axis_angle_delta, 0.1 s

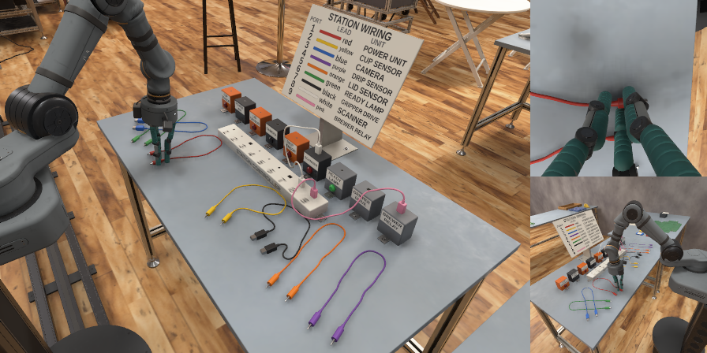R 451 219 16, -13 2 -99, -82 -57 10, 17. Base. Camera 178 -742 694, 45 64 -62, 82 -57 0

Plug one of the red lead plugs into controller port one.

position: 0.2 0.0 1.7; rotation: 0.20 -0.98 -0.05 0.4; gripper: 0.0
base: 0.0 0.0 0.0
